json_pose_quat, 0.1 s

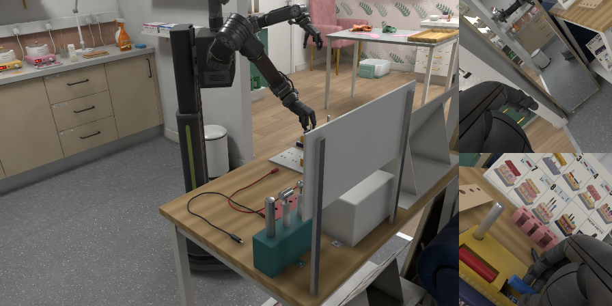R 404 -445 920, 16 -13 -98, 69 -69 20, 7, tips 13 28 105, 20 48 105, 5 48 105, -8 36 47, -18 35 43. L 522 249 1090, 0 0 -100, -72 70 0, 77, tips 13 5 105, 20 -84 106, 5 -84 106, -8 -34 55, -18 -33 50. Base. Camera 180 -1822 1495, -5 90 -43, 100 3 -6
{"right": {"position": [0.404, -0.445, 0.920], "rotation": [0.090, 0.918, 0.382, 0.048], "gripper": 0.007, "thumb": [0.013, 0.028, 0.105], "index": [0.020, 0.048, 0.105], "middle": [0.005, 0.048, 0.105], "ring": [-0.008, 0.036, 0.047], "little": [-0.018, 0.035, 0.043]}, "left": {"position": [0.522, 0.249, 1.090], "rotation": [0.001, -0.390, 0.921, -0.001], "gripper": 0.077, "thumb": [0.013, 0.005, 0.105], "index": [0.020, -0.084, 0.106], "middle": [0.005, -0.084, 0.106], "ring": [-0.008, -0.034, 0.055], "little": [-0.018, -0.033, 0.050]}, "base": [0.000, 0.000, 0.000]}

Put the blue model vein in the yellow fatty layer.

{"right": {"position": [0.406, -0.446, 0.914], "rotation": [0.092, 0.916, 0.388, 0.052], "gripper": 0.000, "thumb": [0.014, 0.039, 0.101], "index": [0.019, 0.043, 0.103], "middle": [0.005, 0.043, 0.102], "little": [-0.018, 0.034, 0.043]}, "left": {"rotation": [0.002, -0.390, 0.921, -0.001], "thumb": [0.013, 0.006, 0.105], "little": [-0.018, -0.033, 0.049]}}
